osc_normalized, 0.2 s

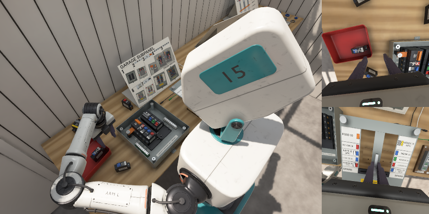R 342 -361 189, 0 0 -100, 0 -100 0, 12. L 511 223 114, 0 1 -100, 12 -99 0, 62. Base. Camera 20 335 946, 42 -43 -80, -73 -69 -1

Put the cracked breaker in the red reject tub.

[0.000, 0.000, 0.000, 0.000, 0.000, 0.000, 1.00, -0.073, -0.294, 0.003, 0.001, 0.003, -0.048, 0.03, 0.000, 0.000, 0.000]
